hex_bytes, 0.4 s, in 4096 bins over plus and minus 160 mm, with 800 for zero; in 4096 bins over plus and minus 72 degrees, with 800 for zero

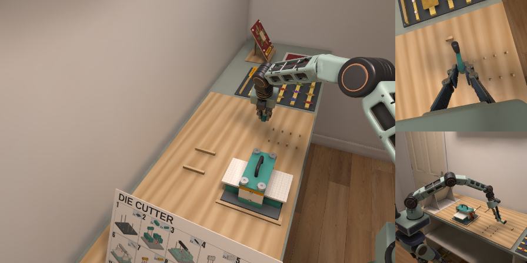R 256 741 948, 17 91 37, 91 0 -42, 19. Base. Camera 1657, -3 65 76, 100 4 0

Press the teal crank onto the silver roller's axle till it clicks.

6408DB685807629802FFF800800800
